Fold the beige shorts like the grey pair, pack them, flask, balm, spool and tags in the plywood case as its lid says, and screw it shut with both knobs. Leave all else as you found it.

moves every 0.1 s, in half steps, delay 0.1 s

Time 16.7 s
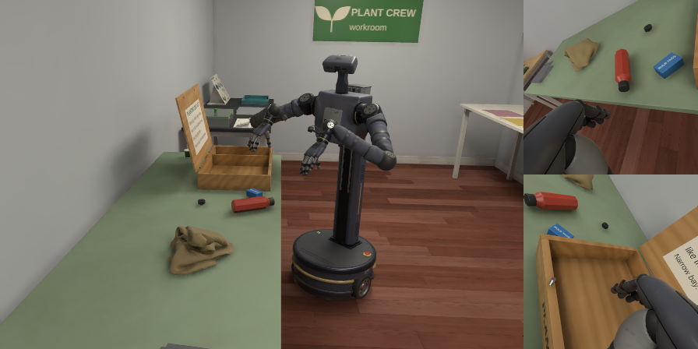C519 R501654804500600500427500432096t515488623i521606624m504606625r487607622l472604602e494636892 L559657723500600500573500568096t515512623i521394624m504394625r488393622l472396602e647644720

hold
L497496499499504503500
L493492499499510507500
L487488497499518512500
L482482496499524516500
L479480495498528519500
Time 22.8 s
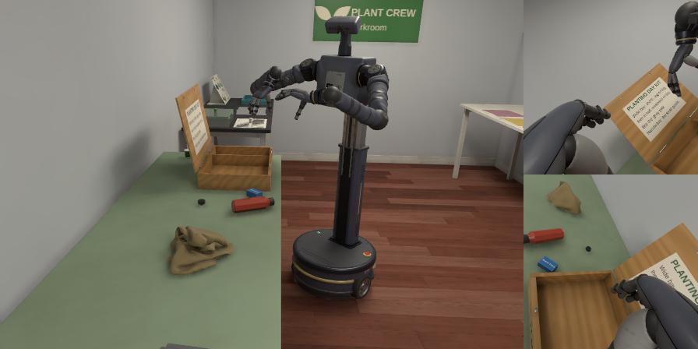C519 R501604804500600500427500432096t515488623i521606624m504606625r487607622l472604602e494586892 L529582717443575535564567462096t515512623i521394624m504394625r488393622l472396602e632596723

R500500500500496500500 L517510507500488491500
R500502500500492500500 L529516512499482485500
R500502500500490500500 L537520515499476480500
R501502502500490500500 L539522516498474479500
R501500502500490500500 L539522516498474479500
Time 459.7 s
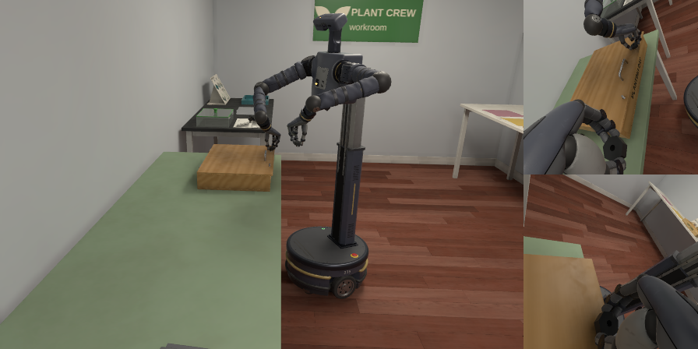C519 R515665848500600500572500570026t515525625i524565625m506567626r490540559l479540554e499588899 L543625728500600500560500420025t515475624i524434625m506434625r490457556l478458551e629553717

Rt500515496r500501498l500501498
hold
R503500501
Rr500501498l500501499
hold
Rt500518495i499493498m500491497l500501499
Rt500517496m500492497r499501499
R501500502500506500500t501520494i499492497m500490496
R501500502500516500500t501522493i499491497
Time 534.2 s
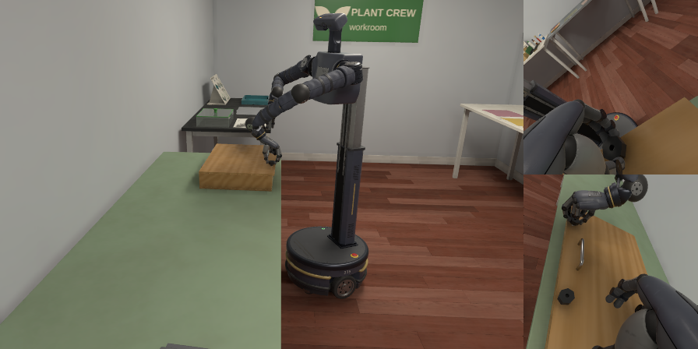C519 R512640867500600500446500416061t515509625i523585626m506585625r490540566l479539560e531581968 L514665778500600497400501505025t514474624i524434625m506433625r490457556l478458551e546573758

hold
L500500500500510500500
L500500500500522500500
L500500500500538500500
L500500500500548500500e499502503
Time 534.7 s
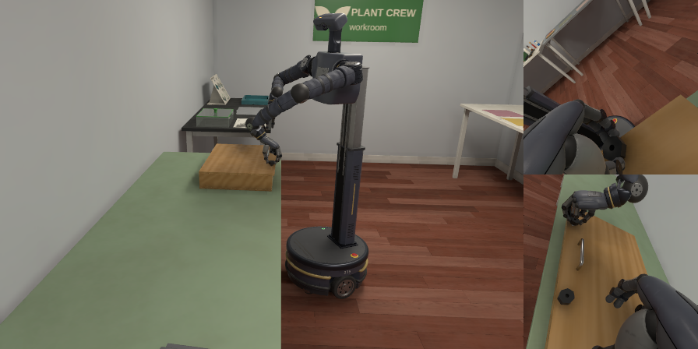C519 R512640867500600500446500416061t515509625i523585626m506585625r490540566l479539560e531581968 L514665778501600497401501517025t514474624i524434625m506433625r490457556l478458551e545572759

L500500500500554500500
L500500500500554500500
L500500500500554500500e501500497
L500500500500554500500
L500500500500554500500e504500491
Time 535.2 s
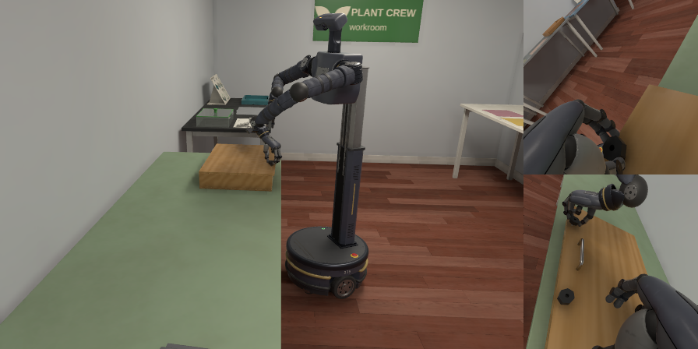C519 R512640867500600500446500416061t515509625i523585626m506585625r490540566l479539560e531581968 L514665778499600497422501562025t514474624i524434625m506433624r490457556l478458551e545572758

L500500500500554500500e506506490
L500500500500554500500
L500500500500554500500
L500500500498554501500
L500500500498554501500
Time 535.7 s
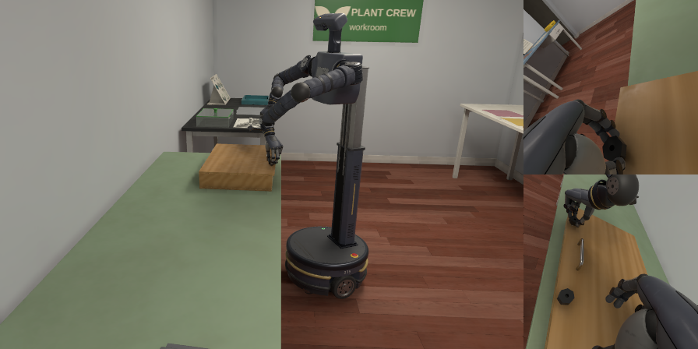C519 R512640867500600500446500416061t515509625i523585626m506585625r490540566l479539560e531581968 L513665778498600498462501592025t514474624i524434625m506433624r490457556l478458551e546569756

L500500500500554500500
L500500500500554500500t502480495i498509498m500513495e513492478
L500500500500554500500e520502472
L502500499499554498500
L500502500500554500500e521498471
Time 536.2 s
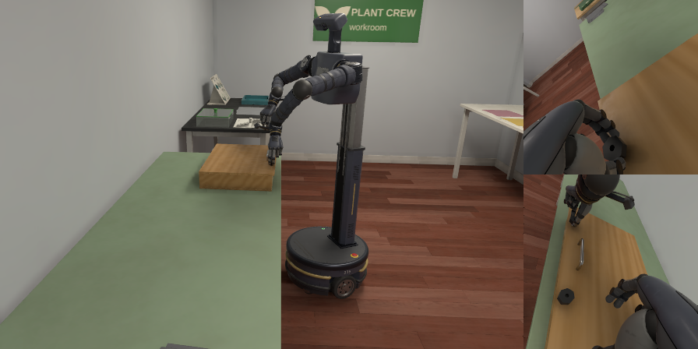C519 R512640867500600500446500416061t515509625i523585626m506585625r490540566l479539560e531581968 L514665779497600499512501599025t516475624i523435625m506434624r490457556l478458551e549567751

L500502500500554500500
L500500500500554500500e521490471
L499502498500554500500
L499502498500554500500t499480494m500512495e529494468
L500502500500552500500e540506460
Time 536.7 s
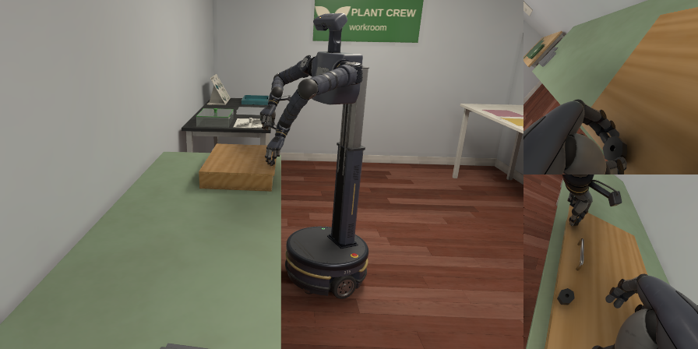C519 R512640867500600500446500416061t515509625i523585626m506585625r490540566l479539560e531581968 L514665779497600501559501581025t516475624i523435625m506434624r490457556l478458551e555565743

L502502499500542500500e540514464
L501500497500530500500
L499502498500516500500
hold
hold
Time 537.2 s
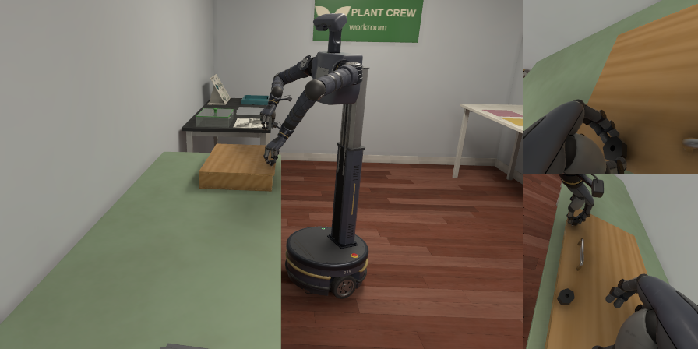C519 R512640867500600500446500416061t515509625i523585626m506585625r490540566l479539560e531581968 L514665779498600502580501560025t516475624i523435625m506434624r490457556l478458551e560565737

hold
L501500497500500500500t499484496i499506498m500508497
Lt499495499i500502499m500503499
Lt500501500i500499500m500499500
Lt500502500i500498500m500498500
L500502500t500503500i500497500m500497500
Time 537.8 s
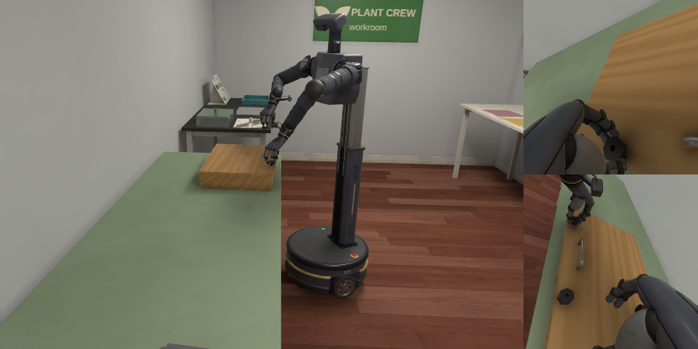C519 R512640867500600500446500416061t515509625i523585626m506585625r490540566l479539560e531581968 L514665779498600502580501560029t516477625i523433625m506433625r490457556l478458551e561565737

L500502500t500504500i500496500m500496500
Lt499511500i500487500m500488500r500502504l500501503
Lt499508500r500501503
Lr500502507l501502506
Lm500497501r500501504l500501503
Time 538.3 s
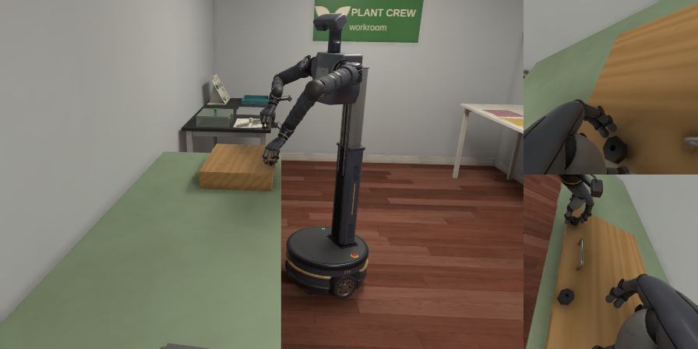C519 R512640867500600500446500416061t515509625i523585626m506585625r490540566l479539560e531581968 L514665779498600502580501560051t515486625i523420625m506421625r490459559l478460554e561565737

hold
Lr500500502l500500502
L500500500500496500500
L500500500499482498500r500500502
L498498501497466495500r500500502l500500502
L498498501497444495500r500500502
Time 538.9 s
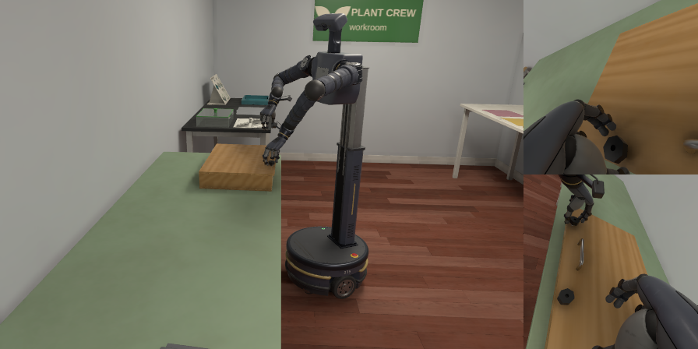C519 R512640867500600500446500416061t515509625i523585626m506585625r490540566l479539560e531581968 L514665778498600501574501567052t515487624i523419625m506420626r490460564l478461558e559567739

L500500500499426498500
L500502500500420500500l501500501
L500500500500418500500
L500500500500418500500
L500500500500418500500
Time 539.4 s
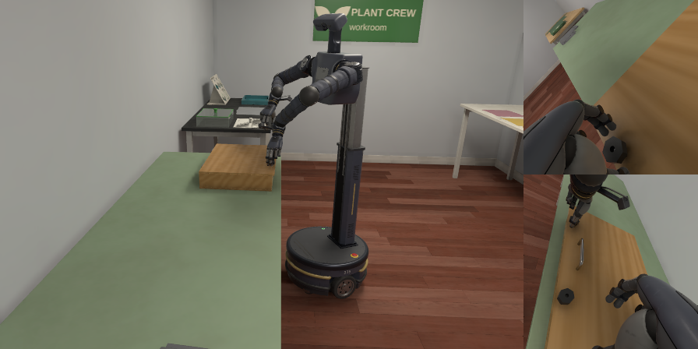C519 R512640867500600500446500416061t515509625i523585626m506585625r490540566l479539560e531581968 L513665778500600500514500599052t515487624i523419625m506420626r490460566l479461560e554576747

L500500500500418500500
L500500500499420498500
L502500499499420498500
L502500499500420500500
L501500497501418502500e491502513
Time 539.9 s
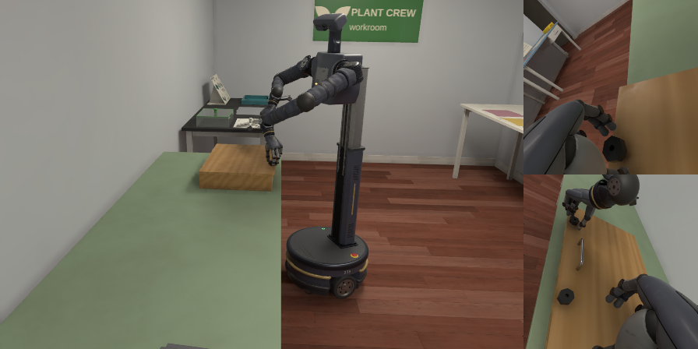C519 R512640867500600500446500416061t515509625i523585626m506585625r490540566l479539560e531581968 L513665778500600500441500581052t515487624i523419625m506420626r490460566l479461560e552584754

L499500498500418500500
L497498499500420500500
L502500499500420500500
L502500499500418500500
L502502499500418500500
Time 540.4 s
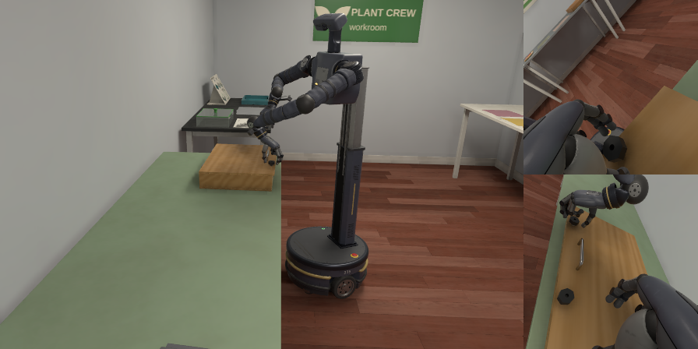C519 R512640867500600500446500416061t515509625i523585626m506585625r490540566l479539560e531581968 L514665778500600500402500518052t515487624i523419625m506420626r490460566l479461560e553586755

L502500499500420500500
L502500499501420502500
L502500499499418503500
L502500499500418500500
L502500499500418500500
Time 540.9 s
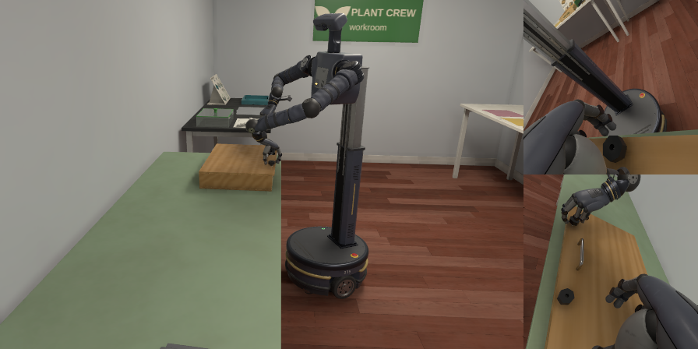C519 R512640867500600500446500416061t515509625i523585626m506585625r490540566l479539560e531581968 L514665778500600500417499444052t515487624i523419625m506420626r490460566l479461560e562590747

L502500499500418500500
L501500502500418500500e567518460
L500500500501418502500
L502500499501418502500
L502500499500418500500
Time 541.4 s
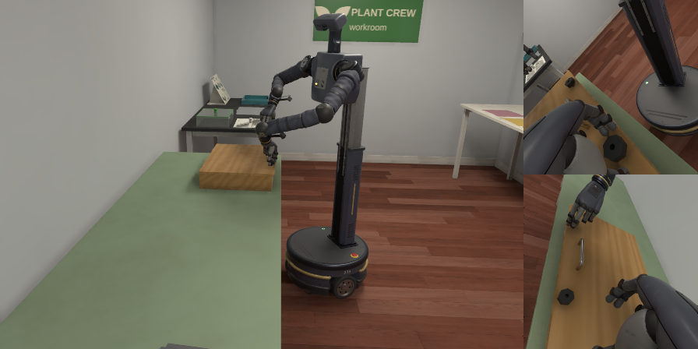C519 R512640867500600500446500416061t515509625i523585626m506585625r490540566l479539560e531581968 L514665778500600500479500402052t515487624i523419625m506420626r490460566l479461560e579593736

L501500502500420500500
L501500502500422500500
L501500502500434500500
L501500502501452502500
L500500500501476502500
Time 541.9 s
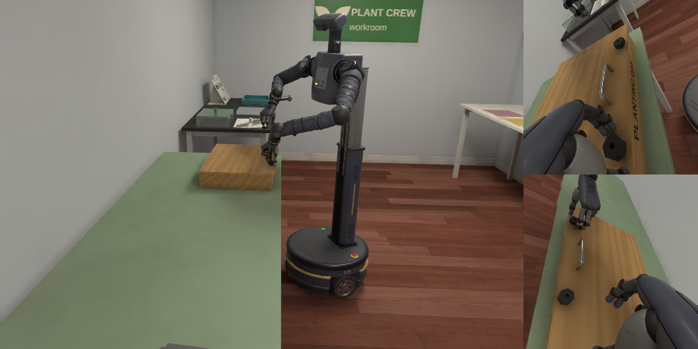C519 R512640867500600500446500416061t515509625i523585626m506585625r490540566l479539560e531581968 L514665778500600500545500411052t515487624i523419625m506420626r490460566l479461560e593593729

L500500500500492500500
hold
Lt500496500i501504500m500505500
Lt500488500i501512500m500513500
Lt500488500
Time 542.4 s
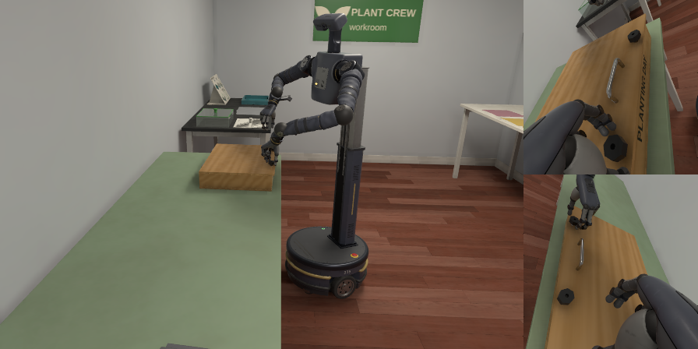C519 R512640867500600500446500416061t515509625i523585626m506585625r490540566l479539560e531581968 L514665778500600500551500414048t515485625i524421625m506422626r490460566l479461560e594592729

Lt500489500i500512500m500513500
Lt500490500i499505500m500506500
Lt500501500i499501500m500502499
Lt501493498i499503499m500505497r500500499l500500499
Lt501485495i499507498m500509496r500500497l500500497
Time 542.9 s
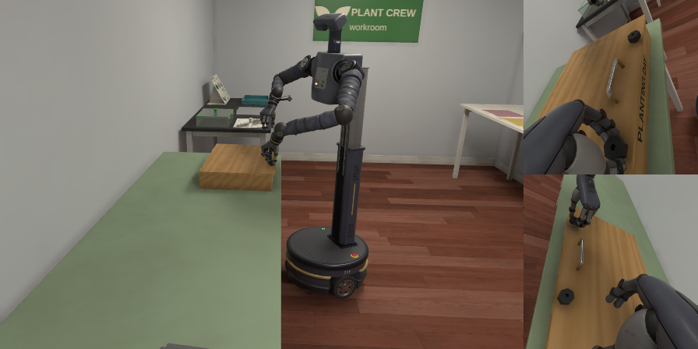C519 R512640867500600500446500416061t515509625i523585626m506585625r490540566l479539560e531581968 L514665779500600500551500414029t515476625i524432626m506432626r490460566l479461560e593592729

Lt502478493i499510497m500511495
Lt502480494i499510497r500500497
Lt502479494i499511497m499513496r500500497l501499498
Ll501499498
Lr500500497l501499498
L502500499500502500500r499500497l500500498
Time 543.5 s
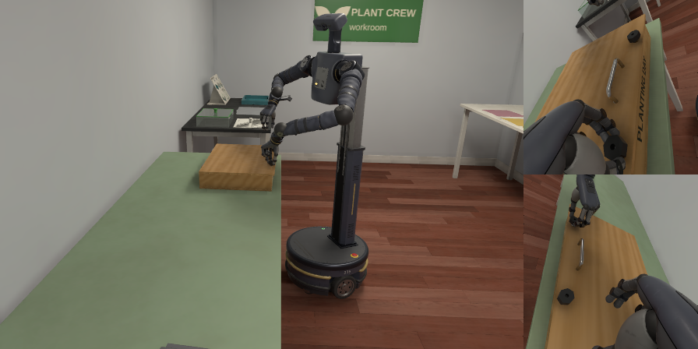C519 R512640867500600500446500416061t515509625i523585626m506585625r490540566l479539560e531581968 L514665779500600500551500414026t515474624i524433625m506433626r491460561l479460555e593592729

L502500499500512500500
L502500499500524500500r500499497l500500498
L500500500500538500500
L502500499500550500500
L502500499500556500500r499499499l500499499
